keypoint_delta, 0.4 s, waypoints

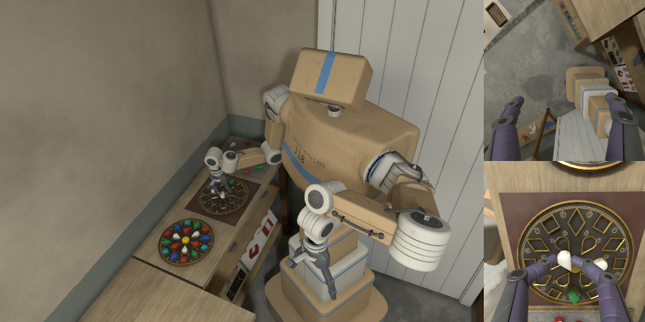R -233 1184 1117, 1 100 1, -86 0 50, 18, tips 0 -18 145, 0 17 146. L 95 891 509, 0 100 0, -53 0 85, 126, tips 0 75 146, 0 -74 147. Base. Camera 2001, -8 66 75, 99 12 0

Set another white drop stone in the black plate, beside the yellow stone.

R497505487488501506513501490t500510496i500485494 L500500500500500500500500500 B500500500
